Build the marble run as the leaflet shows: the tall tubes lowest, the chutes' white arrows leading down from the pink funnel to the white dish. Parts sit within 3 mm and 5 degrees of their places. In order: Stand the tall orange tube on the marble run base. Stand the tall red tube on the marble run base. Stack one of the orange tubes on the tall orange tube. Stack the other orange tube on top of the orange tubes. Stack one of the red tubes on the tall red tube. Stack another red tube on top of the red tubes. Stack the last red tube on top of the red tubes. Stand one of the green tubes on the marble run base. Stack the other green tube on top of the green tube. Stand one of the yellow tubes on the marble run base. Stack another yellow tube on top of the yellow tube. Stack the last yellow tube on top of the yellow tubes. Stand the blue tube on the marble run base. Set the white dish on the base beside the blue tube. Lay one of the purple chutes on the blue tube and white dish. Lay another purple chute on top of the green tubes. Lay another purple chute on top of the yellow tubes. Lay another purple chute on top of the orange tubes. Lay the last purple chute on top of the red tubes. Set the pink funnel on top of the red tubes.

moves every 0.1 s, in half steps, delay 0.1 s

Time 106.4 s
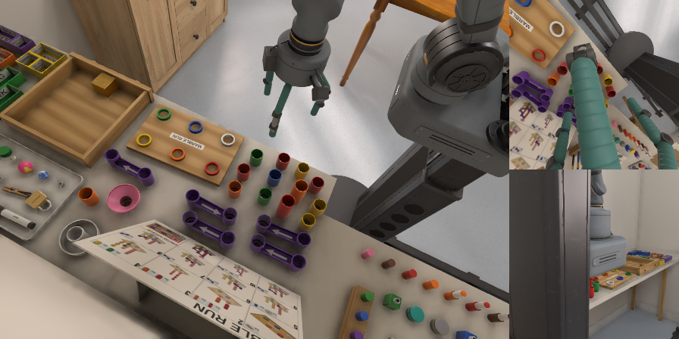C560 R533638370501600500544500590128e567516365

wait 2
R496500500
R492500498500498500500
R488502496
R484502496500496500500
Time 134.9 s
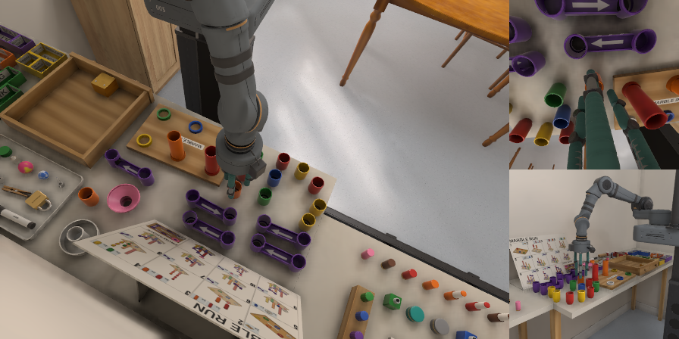C560 R505683342500600500403500477049e487559365

R500520500
hold
R500500500
hold
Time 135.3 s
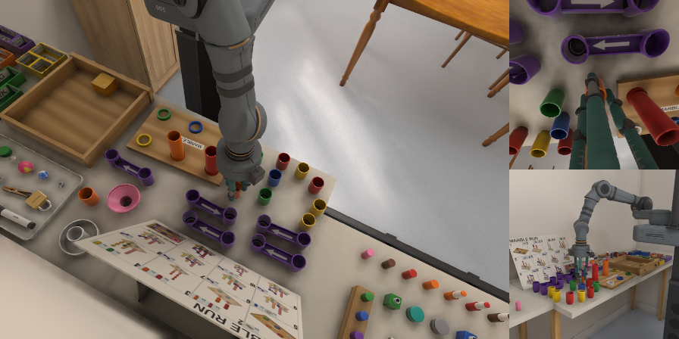C560 R505687342500600500403500478036e488561365

hold
R498478500500500500492
R496452500
R482430500
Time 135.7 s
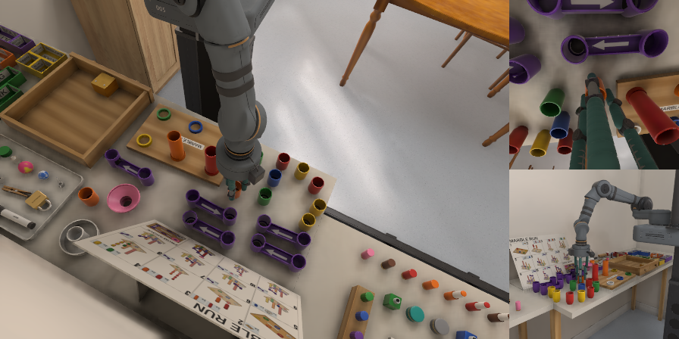C560 R505683342500600500403500477035e486557366

R462420499
R442422499502498500504
R426430501502496500500
R419438511502496502500
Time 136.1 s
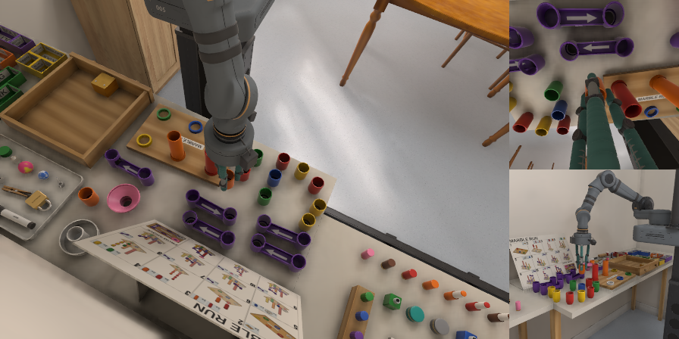C560 R496667342501600500403501476035e475542371

R418444523502496502500
R420452541500494502500
R424462560
R431472574502496500500
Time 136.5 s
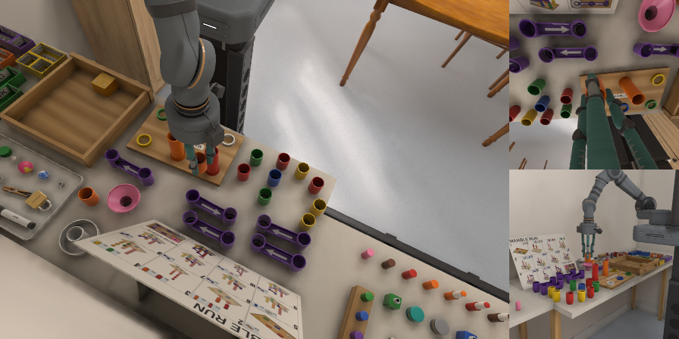C560 R480656347500600499404500473035e464533377

R439482581504494500500
R449494580
R460506571502496502500
R474518544e490506519
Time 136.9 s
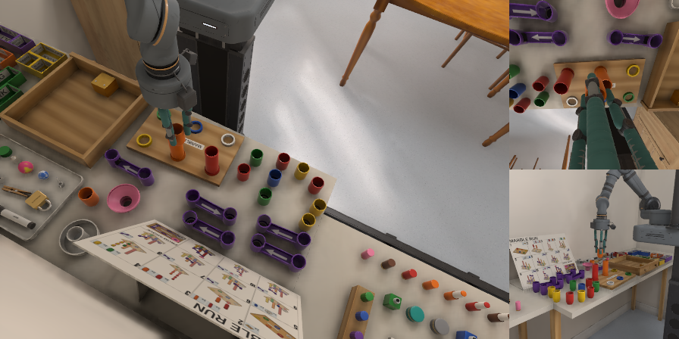C560 R466652366500600499405500470035e454525391

R488526519
R497520506
R500508500
hold
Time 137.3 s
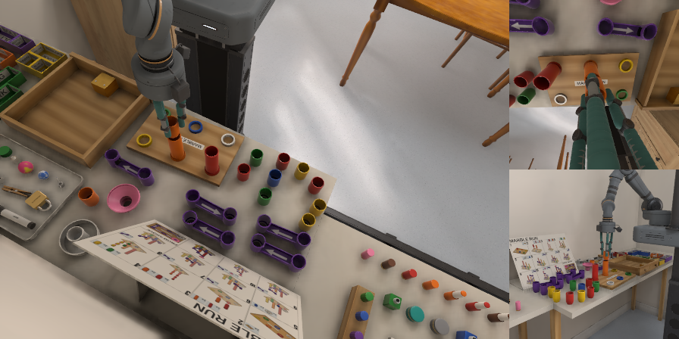C560 R463656370500600500405500469035e454527391

hold
hold
R500504498
R502506498
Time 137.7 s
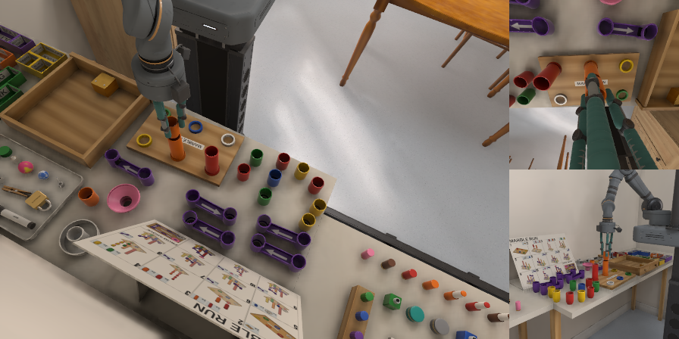C560 R463656370500600500405500469035e454528390

R502510500
R500510500
R500510498
R500512500
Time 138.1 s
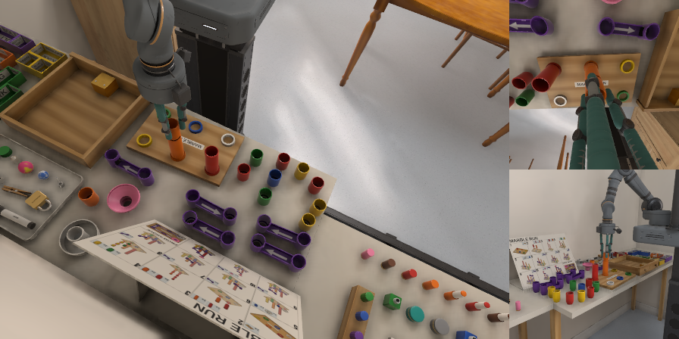C560 R463658370500600500405500469035e455529389

R500510500
R500504500
hold
hold
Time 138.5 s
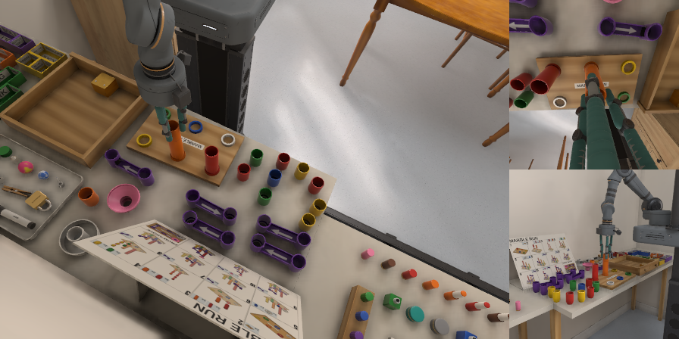C560 R463660370500600500405500469035e455530388

R500502500500500500513
R500500500
hold
hold
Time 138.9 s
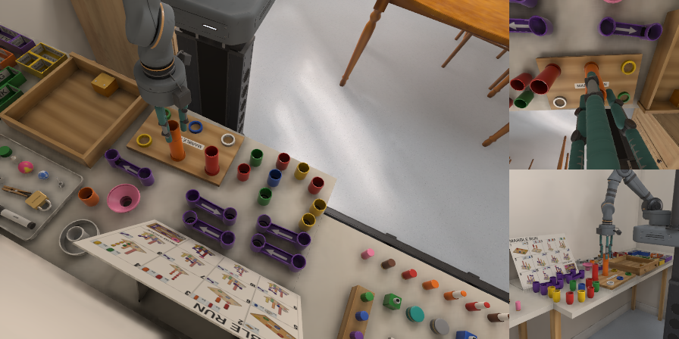C560 R463660370500600500405500469045e455530388

hold
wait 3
R500474500
R498448498
R492430495
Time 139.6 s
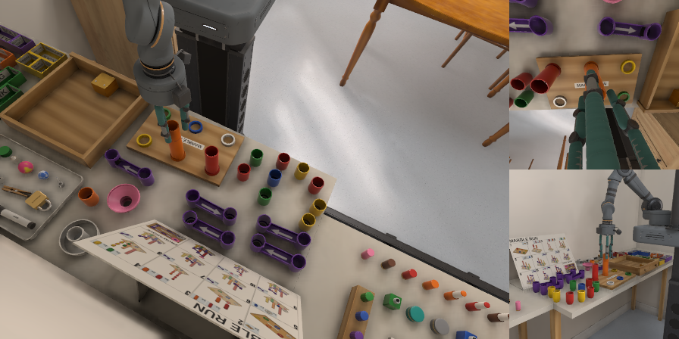C560 R463658370500600500405500469049e455529390

R483430490
R466454477
R447490463502498500500
R432522450
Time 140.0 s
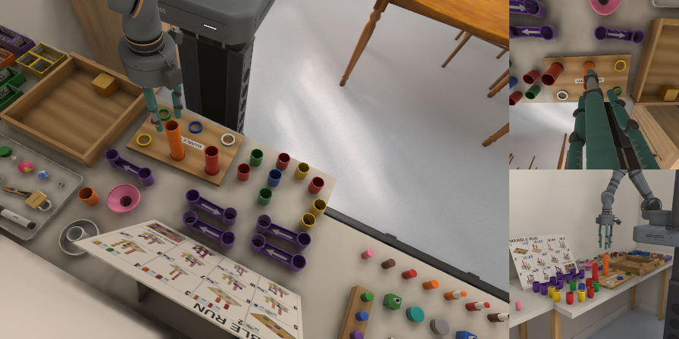C560 R458644366500600500405500468049e446521395

R423540443500498502500
R421546443
R421548445498498502500
R419548443498496502500
